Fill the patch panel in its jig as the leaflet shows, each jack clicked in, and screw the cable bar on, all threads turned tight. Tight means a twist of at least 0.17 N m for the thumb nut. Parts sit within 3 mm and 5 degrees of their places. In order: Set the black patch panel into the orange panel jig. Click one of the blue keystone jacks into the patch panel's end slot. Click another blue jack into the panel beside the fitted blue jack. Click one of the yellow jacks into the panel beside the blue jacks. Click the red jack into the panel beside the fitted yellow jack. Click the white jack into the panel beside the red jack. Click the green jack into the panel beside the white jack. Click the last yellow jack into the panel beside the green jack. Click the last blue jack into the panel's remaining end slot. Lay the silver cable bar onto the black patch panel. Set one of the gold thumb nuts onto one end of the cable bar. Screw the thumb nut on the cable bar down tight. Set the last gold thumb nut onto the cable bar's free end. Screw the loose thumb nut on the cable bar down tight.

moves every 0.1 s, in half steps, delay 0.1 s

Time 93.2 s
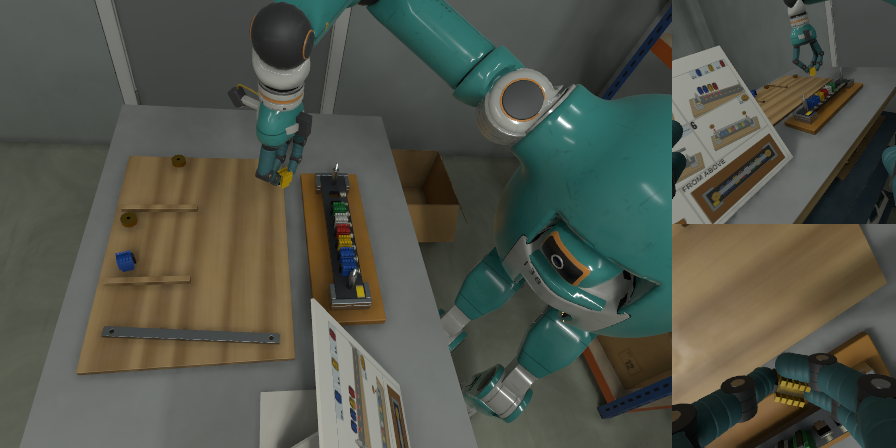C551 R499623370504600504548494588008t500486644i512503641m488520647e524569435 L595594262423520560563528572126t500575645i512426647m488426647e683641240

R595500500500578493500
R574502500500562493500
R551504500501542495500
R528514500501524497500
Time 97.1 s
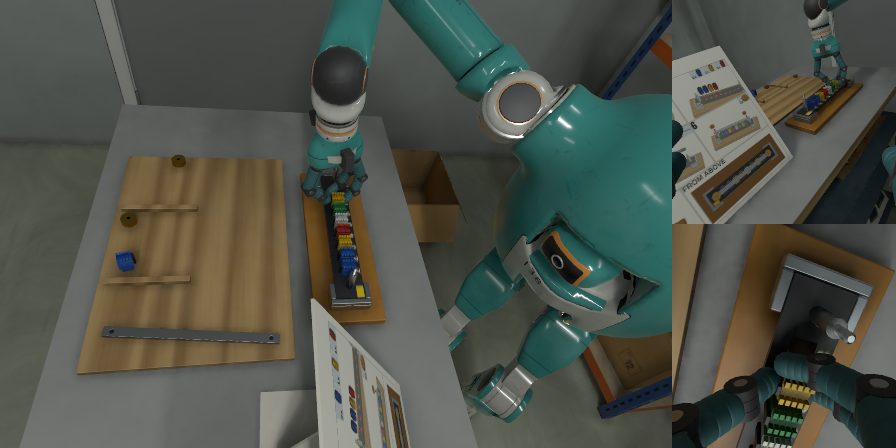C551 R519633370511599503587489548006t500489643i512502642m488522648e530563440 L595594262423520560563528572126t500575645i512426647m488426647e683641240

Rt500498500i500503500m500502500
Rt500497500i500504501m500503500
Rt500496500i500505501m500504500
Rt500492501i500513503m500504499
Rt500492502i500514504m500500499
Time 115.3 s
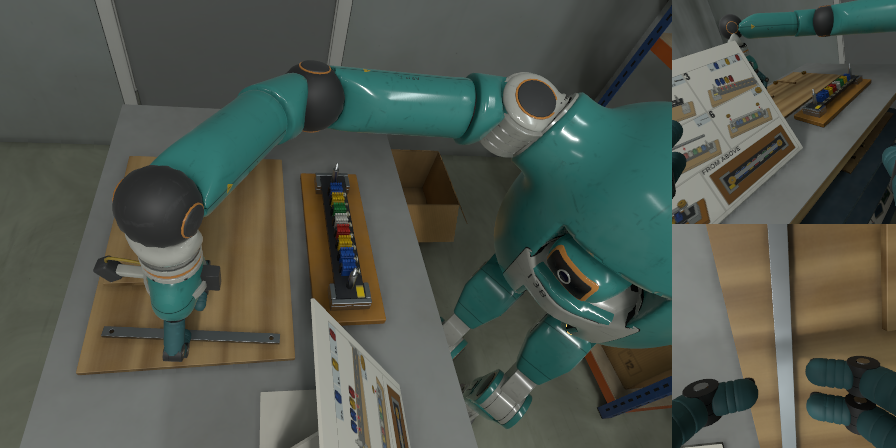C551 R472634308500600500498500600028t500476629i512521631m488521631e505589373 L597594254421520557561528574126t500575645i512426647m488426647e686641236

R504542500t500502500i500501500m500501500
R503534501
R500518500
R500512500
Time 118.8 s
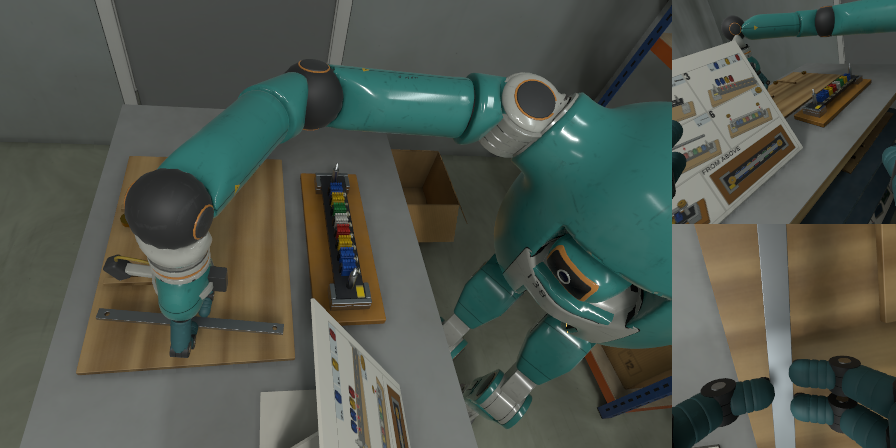C551 R473635309499600500501500600008t500486629i512511630m488511631e504588376 L597594254421520557561528574126t500575645i512426647m488426647e686641236

R551442547500544500500e503456561
R562468559500552500500
R569488566499558498500
R572498567499560498500
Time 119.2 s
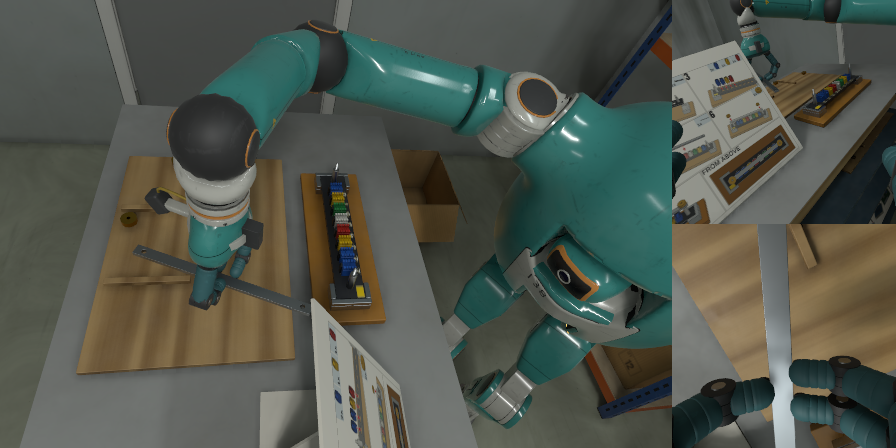C551 R484620319499600500532501595008t500486629i512511630m488511631e505580388 L597594254421520557561528574126t500575645i512426647m488426647e686641236

R572500567499562498500
R573502569500562496500
R575502569500562496500
R574502568501562497500
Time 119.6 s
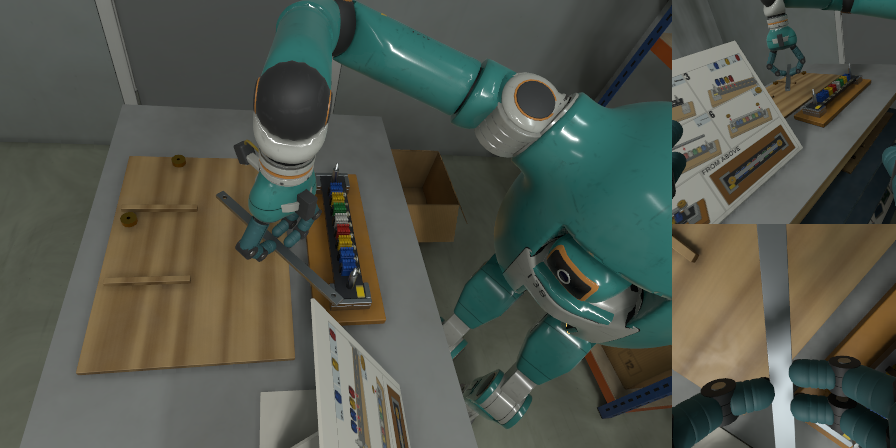C551 R500619333499600500571501571008t500486629i512511630m488511631e509576406 L597594254421520557561528574126t500575645i512426647m488426647e686641236

R571500565499560498500
R566500561498556497500
R556500553498548497500
R545502541501538497500
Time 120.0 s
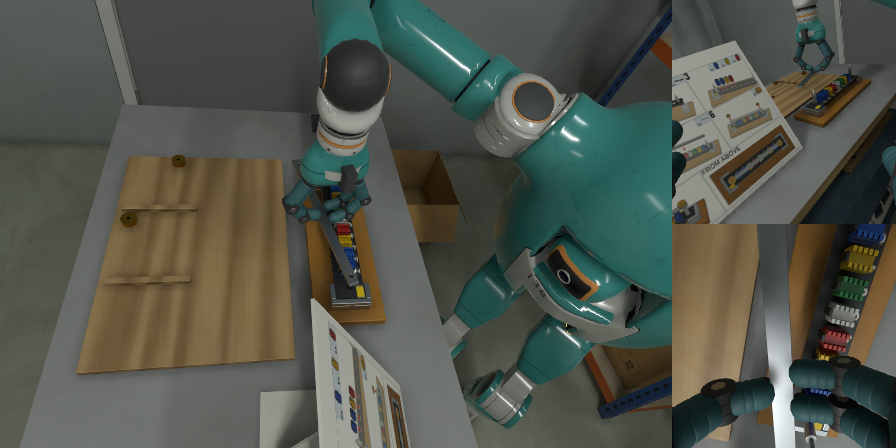C551 R515619347499600500594501534008t500486629i512511630m488511631e518569422 L597594254421520557561528574126t500575645i512426647m488426647e686641236

R531506528501526497500
R517510518501516497500
R507514508
R504518502
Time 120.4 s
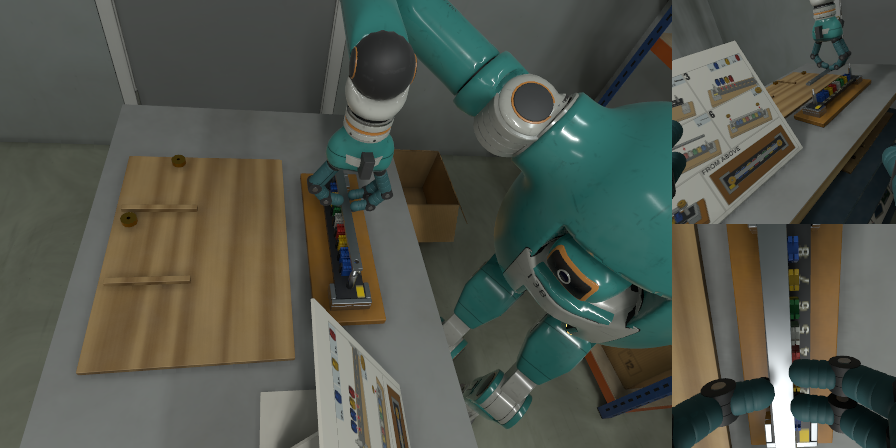C551 R523620354500600500599500513008t500486629i512511630m488511631e524565429 L597594254421520557561528574126t500575645i512426647m488426647e686641236

R500512500500500500500
hold
hold
hold
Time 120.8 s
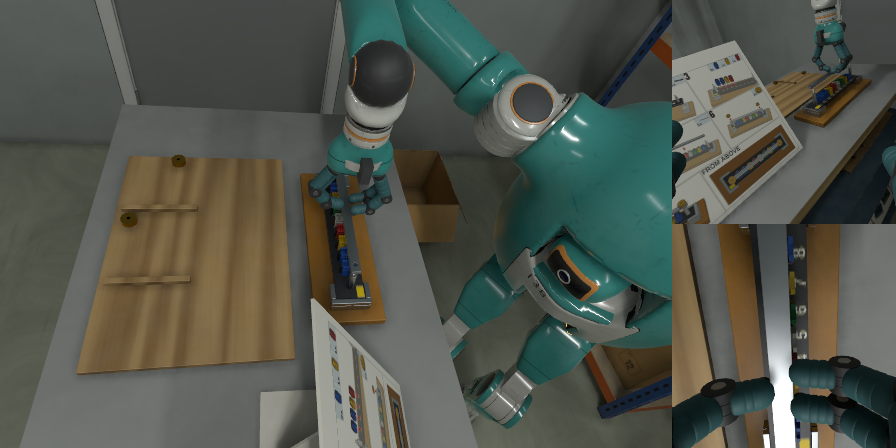C551 R523623354500600500599500512008t500486629i512511630m488511631e525565429 L597594254421520557561528574126t500575645i512426647m488426647e686641236

R501502502498500501500
R504504502
R504506502
R500508500
R499508498500498500500
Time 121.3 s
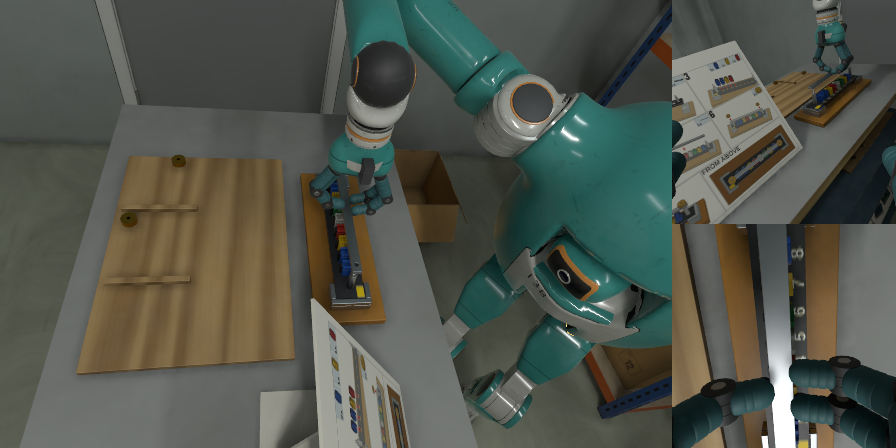C551 R523624355500600499599500512008t500486629i512511630m488511631e525565430 L597594254421520557561528574126t500575645i512426647m488426647e686641236

hold
R503502501
hold
R499500503
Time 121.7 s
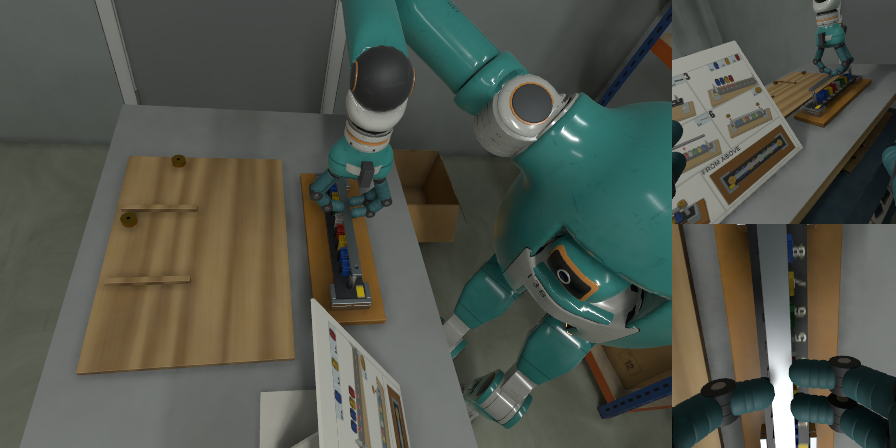C551 R523625355500600499599500513008t500486629i512511630m488511631e525565430 L597594254421520557561528574126t500575645i512426647m488426647e686641236

R497500502
hold
R497502499
R499504498
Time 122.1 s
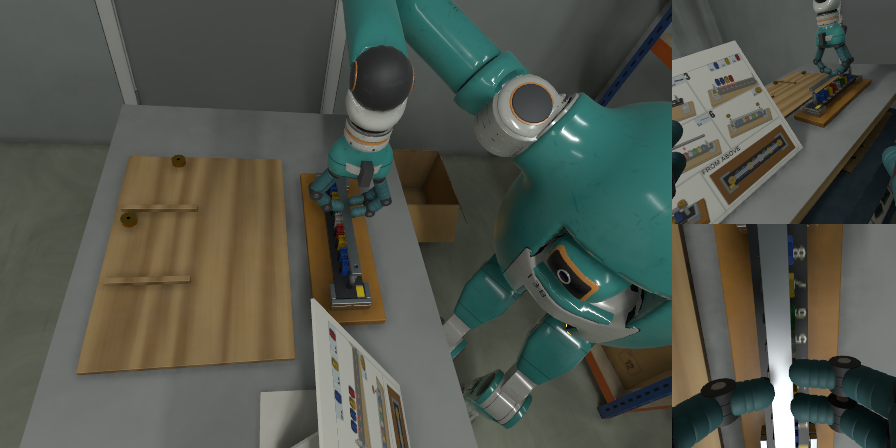C551 R523625355500600499599500513008t500486629i512511630m488511631e526564430 L597594254421520557561528574126t500575645i512426647m488426647e686641236

R502506499
R502506499
R500508500t500503499
hold
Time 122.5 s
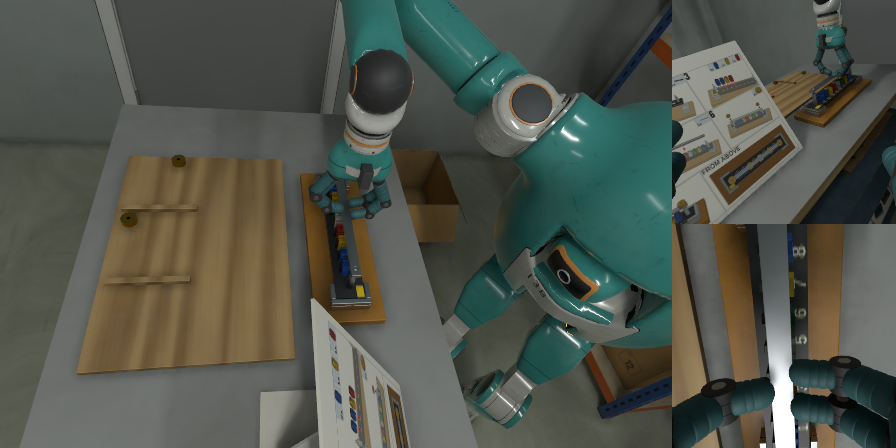C551 R523626355500600499599500513008t500486629i512511630m488511631e525565430 L597594254421520557561528574126t500575645i512426647m488426647e686641236

hold
hold
R500504500
R500510500
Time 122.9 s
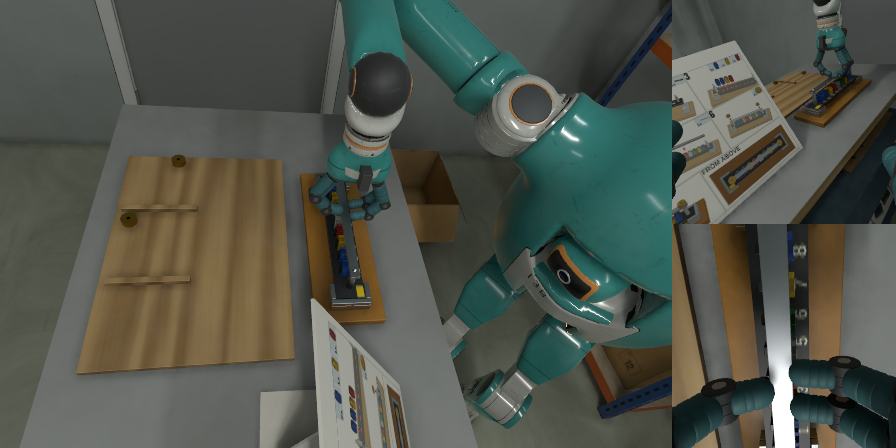C551 R523627355500600499599500513008t500486630i512511630m488511631e525565430 L597594254421520557561528574126t500575645i512426647m488426647e686641236

R500510500t500501500i500499500m500499500
Rt500499500i500501500m500501500
Rt500497500i500502500m500502500
Rt500496500i500504500m500504500
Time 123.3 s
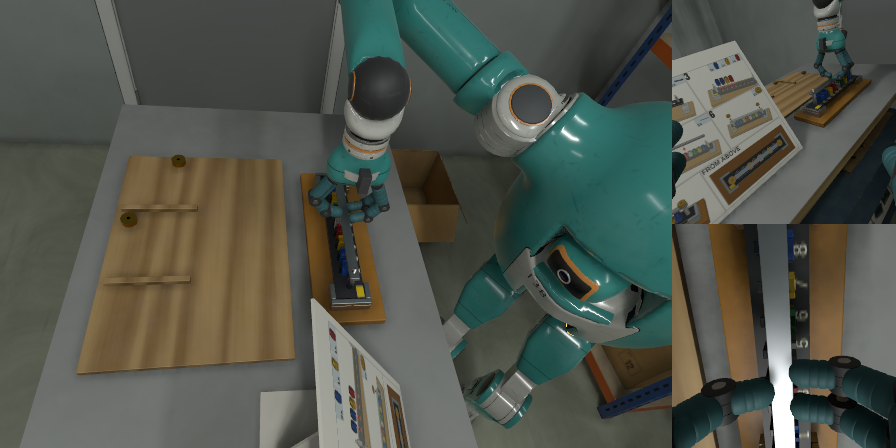C551 R523628355500600499599500513008t500486630i512511630m488511631e525565430 L597594254421520557561528574126t500575645i512426647m488426647e686641236

R500500500t500495500i500505500m500505500
Rt500494500i500508500m500509500
Rm500507500
hold
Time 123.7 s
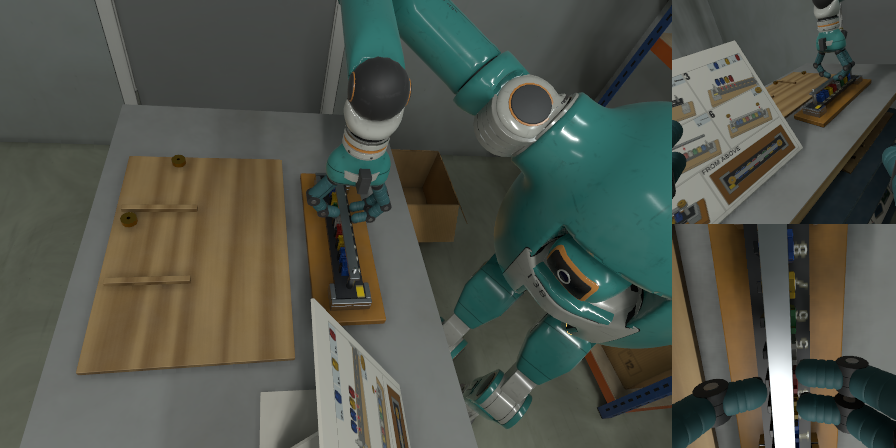C551 R523628355500600499599500513018t500481630i512516630m488516631e525565430 L597594254421520557561528574126t500575645i512426647m488426647e686641236

hold
hold
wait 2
R500494500
R500486500
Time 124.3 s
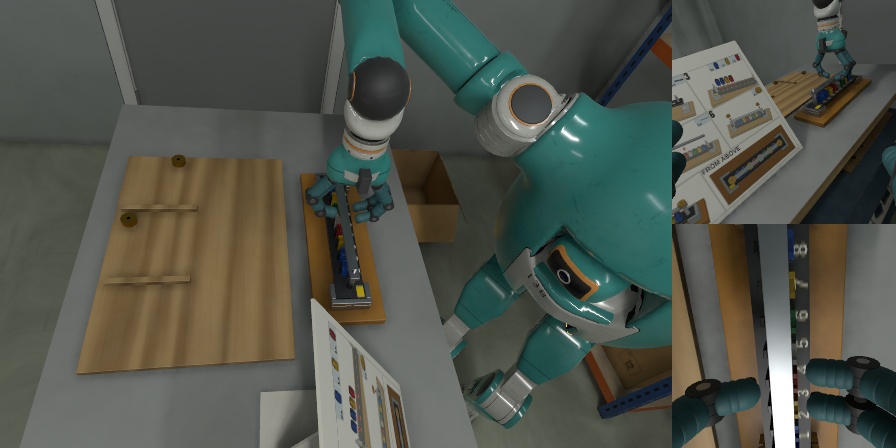C551 R523628355500600499599500513026t500477630i512520630m488521631e525565430 L597594254421520557561528574126t500575645i512426647m488426647e686641236

R500476500
R500468500
R500468500
R500474500
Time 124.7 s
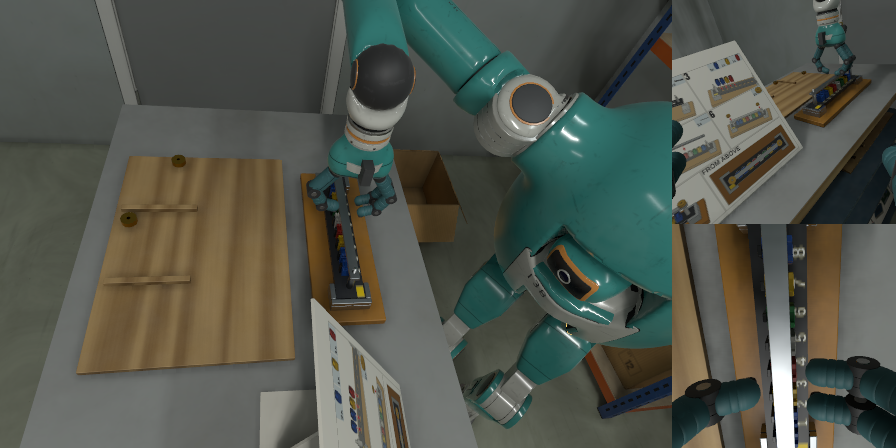C551 R523624355500600499599500513026t500477630i512520630m488521631e525564430 L597594254421520557561528574126t500575645i512426647m488426647e686641236

R500486500
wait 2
R500500500i500501501
Rt500494506i500507507m500506506
Rt500479515i500523515m500522515
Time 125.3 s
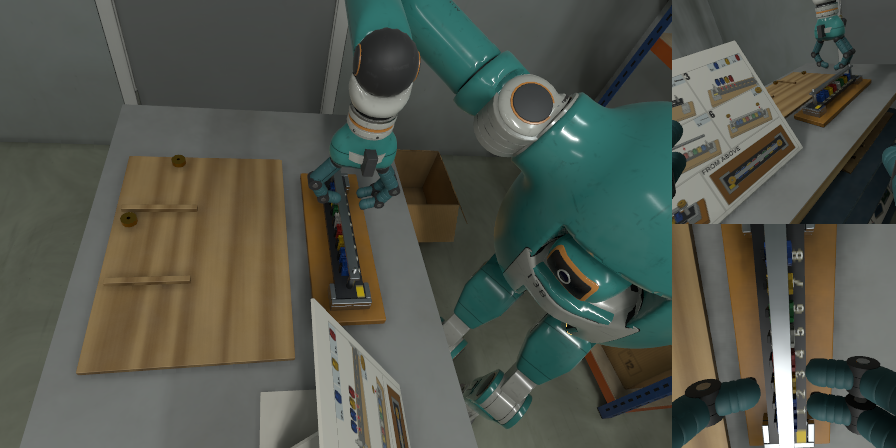C551 R523620355500600499599500513026t500477630i512521630m488521631e525564430 L597594254421520557561528574126t500575645i512426647m488426647e686641236

Rt500464517i500541517m500541517
Rt500458511i500546510m500546510
hold
Rt500481498i500516498m500517498
